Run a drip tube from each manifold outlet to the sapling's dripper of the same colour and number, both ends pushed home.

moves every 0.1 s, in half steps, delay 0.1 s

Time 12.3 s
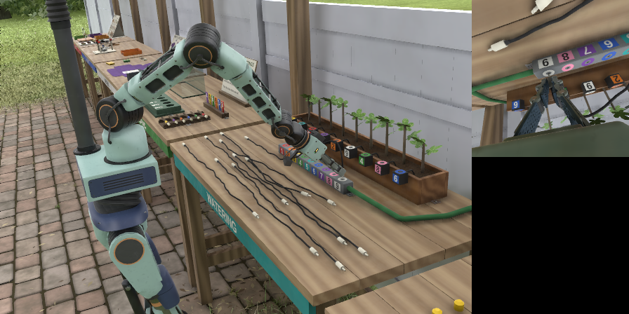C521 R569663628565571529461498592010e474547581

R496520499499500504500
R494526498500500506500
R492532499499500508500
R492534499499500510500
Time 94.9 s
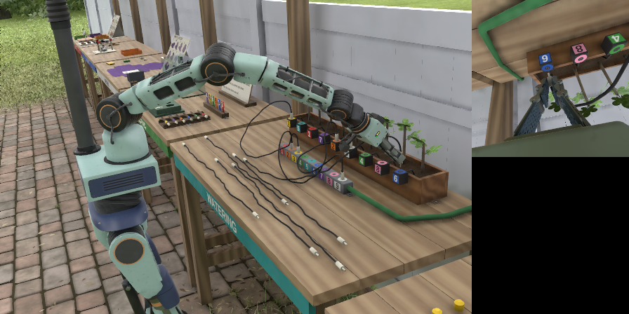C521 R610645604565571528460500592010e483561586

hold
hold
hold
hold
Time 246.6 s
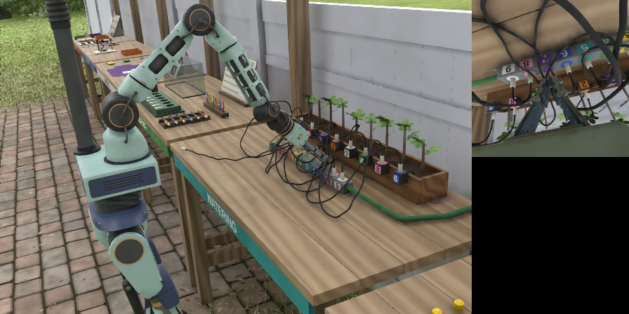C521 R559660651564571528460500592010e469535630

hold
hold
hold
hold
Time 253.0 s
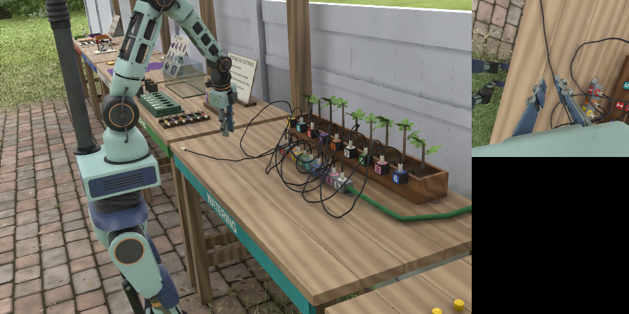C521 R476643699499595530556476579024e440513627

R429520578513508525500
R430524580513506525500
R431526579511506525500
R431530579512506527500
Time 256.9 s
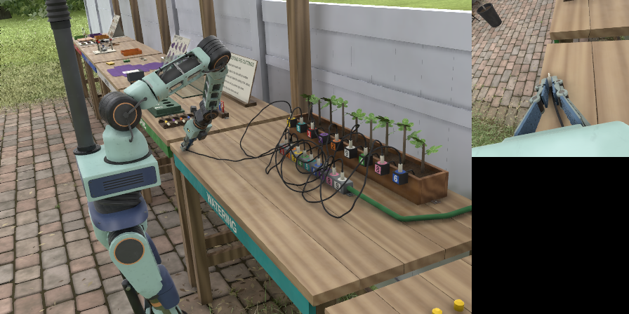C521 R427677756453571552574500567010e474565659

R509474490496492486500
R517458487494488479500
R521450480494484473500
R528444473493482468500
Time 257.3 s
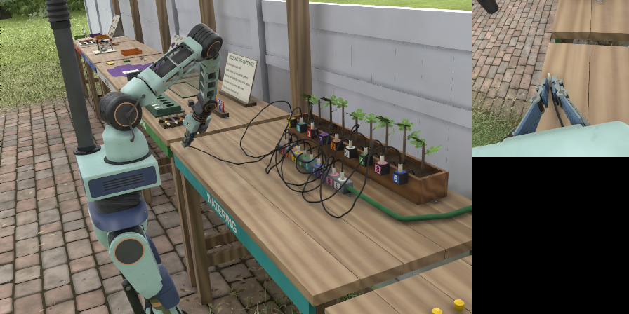C521 R429671753458577547569493572010e468555660

R532440466491480468500
R541438463491480468500
R548440456491480468500
R555440453491480468500
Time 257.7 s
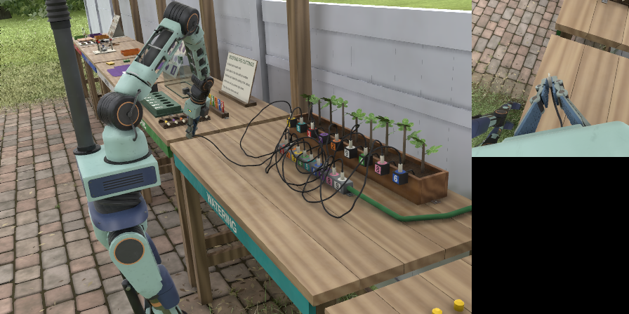C521 R437658746472588538555482582010e452535659

R562442451491482468500
R571444449491482468500
R578446447493482468500
R582452447493482470500e473468460
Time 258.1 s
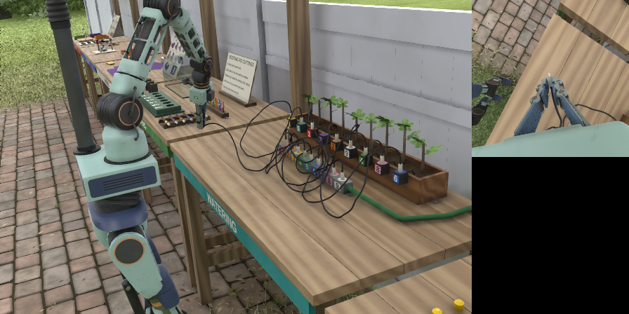C521 R451645735489594531538475589010e439522652

R588456448493482470500
R591462453492484472500
R594464457492484472500
R598468458492484472500
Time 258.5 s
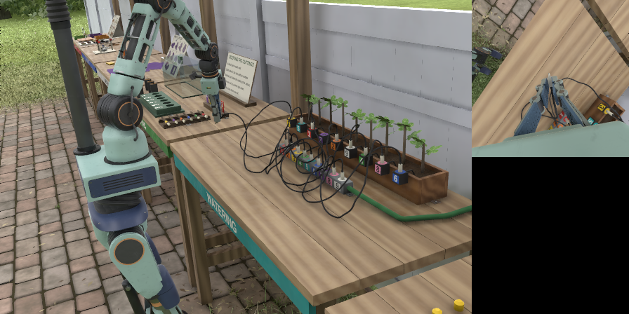C521 R470636724505596526520474594010e435516644

R598474458494484473500
R598478462494484473500
R602482463494486473500
R603488468495486475500
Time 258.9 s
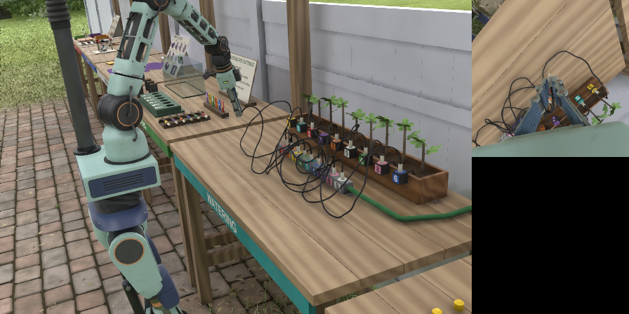C521 R491630716521595523504476597010e434514640

R605492469495486475500
R606494471494486473500
R605498475494486473500
R606504477494484473500
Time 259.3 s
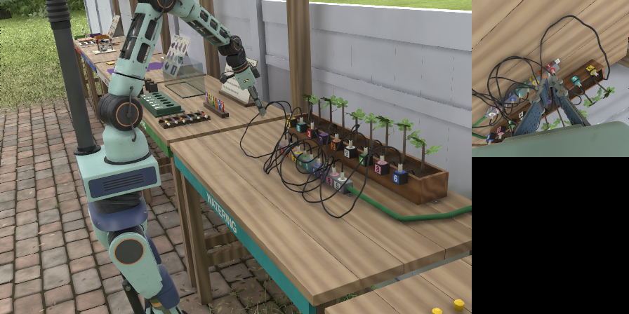C521 R514628709536590522489481597010e438516640

R605508479496484473500
R604514483496486473500
R605520487495484471500
R604528491495482469500
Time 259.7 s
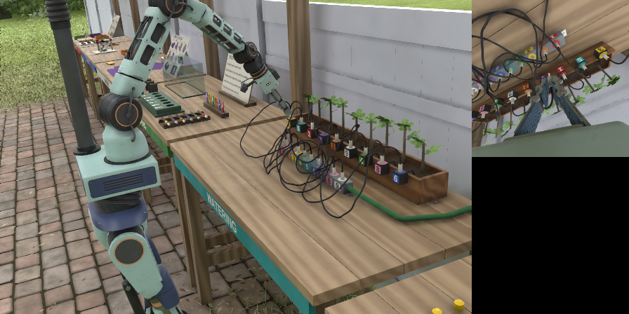C521 R537631705550583524474488596010e445521642

R601536494495484469500
R594544501495486475500
R585550509496490480500
R565546508
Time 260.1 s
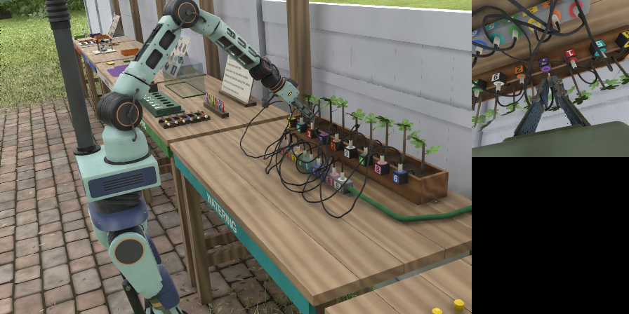C521 R558639704562573527462498592010e453531651

R537534510
R515516505501500498500
hold
hold
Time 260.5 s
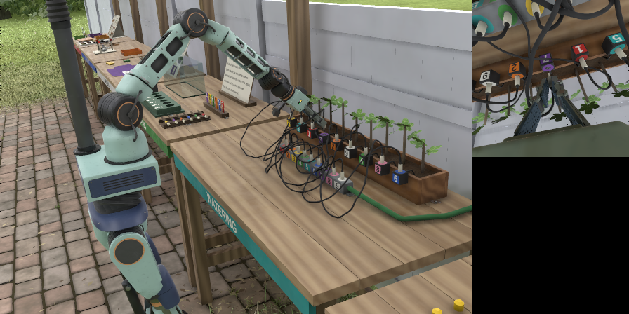C521 R566645705565571528461500592010e459540656

R499500502
hold
hold
hold
R500512500
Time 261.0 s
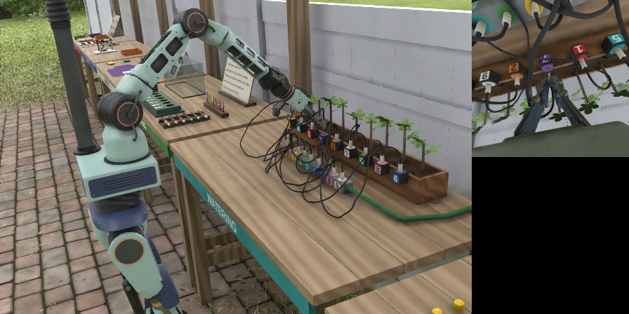C521 R566645706565571528461500592010e459540657

R499522502499500497500
R501522503
R500516500
R499516497499500502500
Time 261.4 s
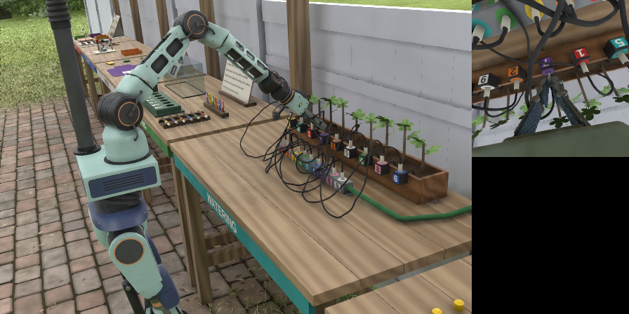C521 R566648706565571528460501592010e458542660

R499518497
R499522497499500504500
R496526499
R495530496496500505500
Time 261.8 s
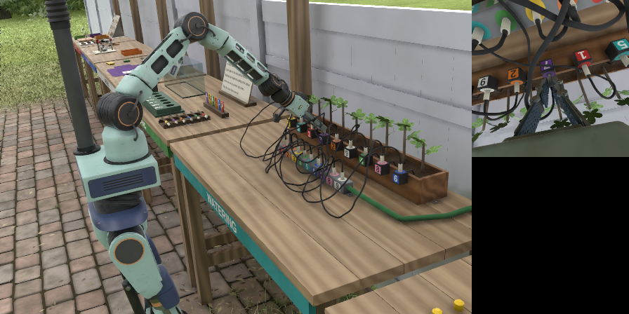C521 R566650706566570528460501592010e459544661

R495536496496500507500
R495542496495500509500
R495546496494500511500
R493554496
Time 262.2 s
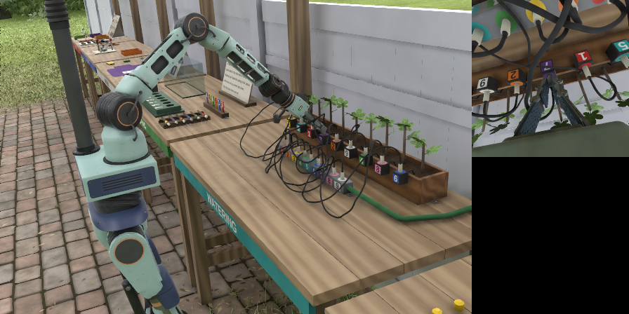C521 R566651706565570528460501592010e460544661

R494558494492502512500
R492558493
R492564493491502514500
R492566493
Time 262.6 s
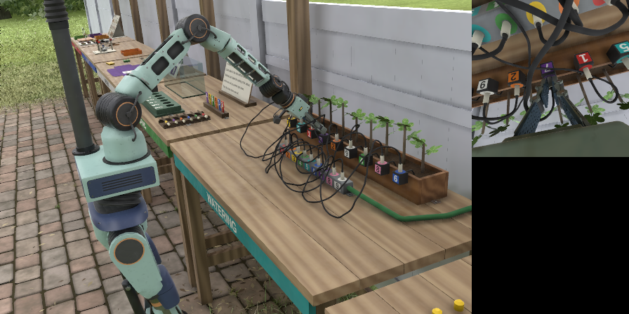C521 R566652706565571527461501592010e461545661

R494558494492500512500
R497528497497500503500
R500502500501500498500
R501496503501500496500
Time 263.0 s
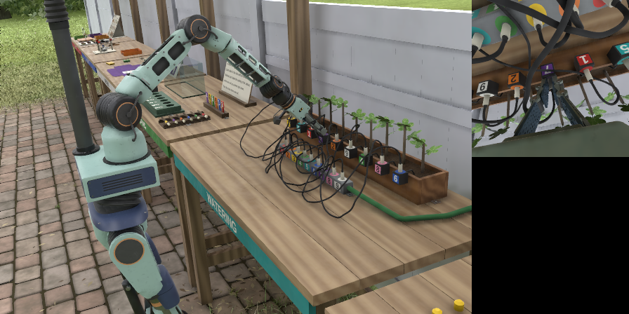C521 R566653706564572527461500592010e461545661

hold
R502494501
hold
hold
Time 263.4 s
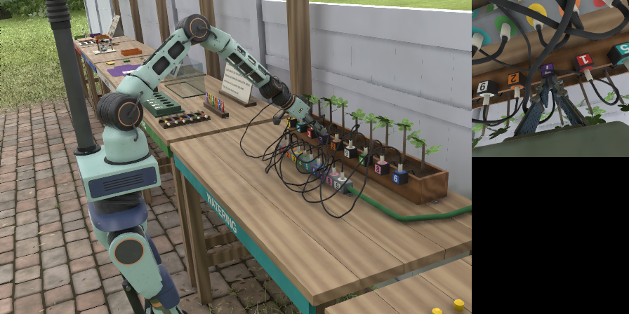C521 R566653706565571527461500592010e460545661

R501494503501498498514
hold
hold
R501494503501500496500
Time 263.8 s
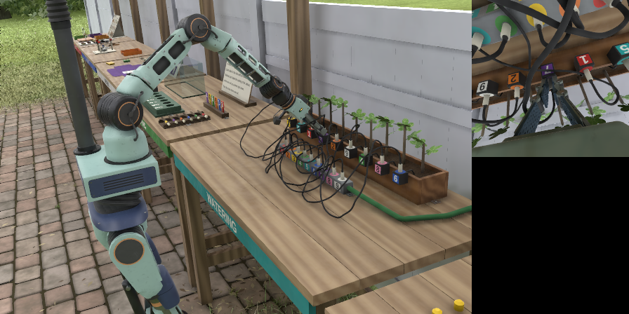C521 R566653706564572527460500592010e460545660

hold
hold
hold
hold
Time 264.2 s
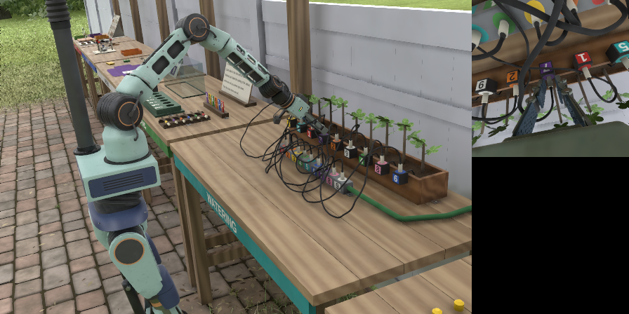C521 R566652706565570528460500592024e459545662

R491494495
R478480489
R462462481
R447446470
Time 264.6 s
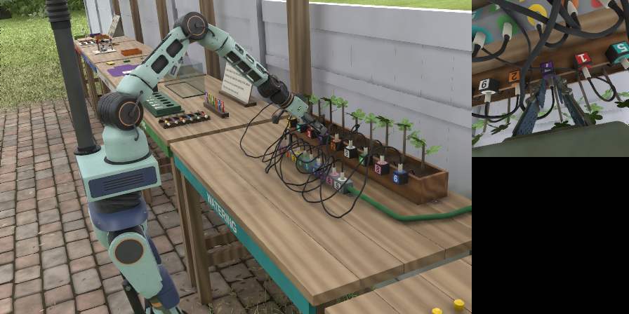C521 R564650705565570528460500592024e457542662

R439440455
R437442442e439432468
R436448431e439434460
R437454423e444438451
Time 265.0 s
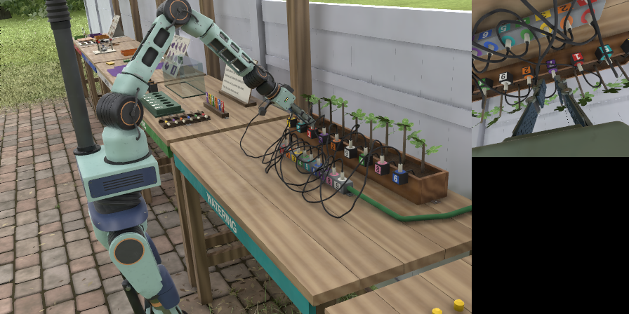C521 R552638696566570528460500592024e445529657

R441460416e449444444
R444466413e454450439
R447472409499500502516e458456436
R448478406e461462433
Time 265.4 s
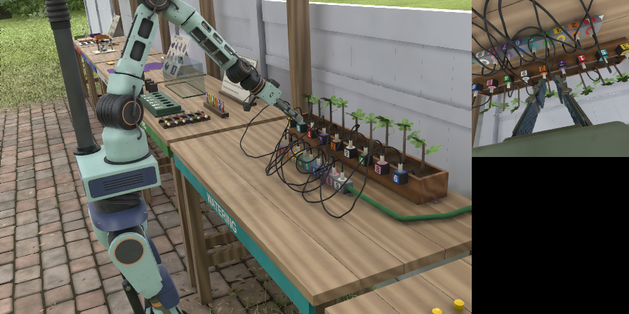C521 R539629678566570528460500592024e433516646

R455488412
R465498426
R478506451
hold
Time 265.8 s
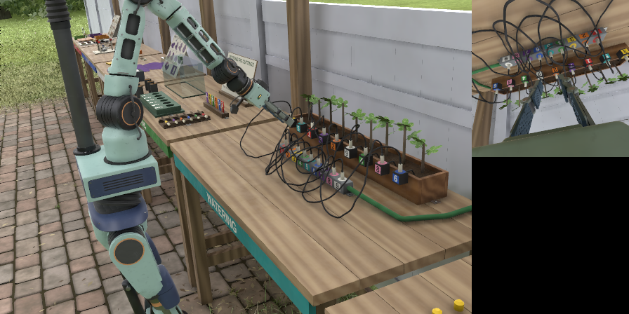C521 R530626662565570528460500592040e426510633

R499502496
hold
hold
hold
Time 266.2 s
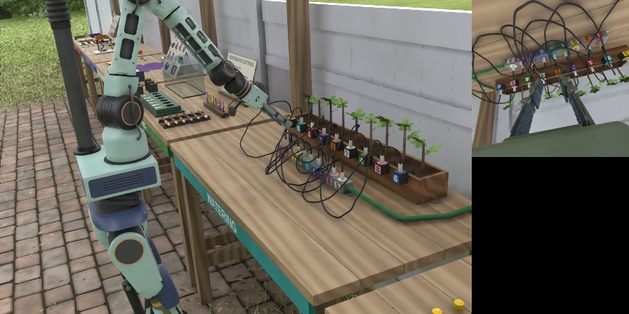C521 R528626657565570528460500592040e426510632

hold
hold
hold
hold
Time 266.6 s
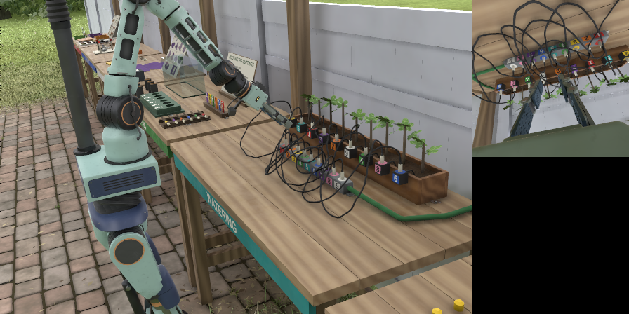C521 R528626657565570528460500592040e426510632

hold
hold
hold
hold
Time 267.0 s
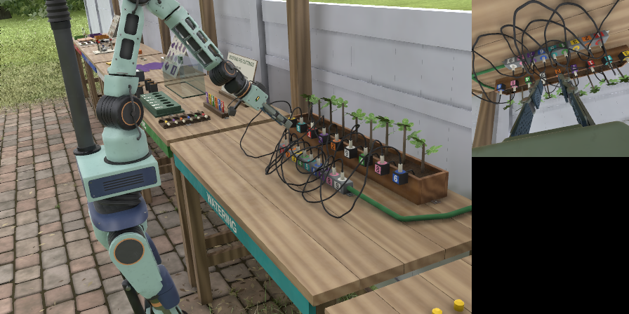C521 R528626657565570528460500592040e426510632

done
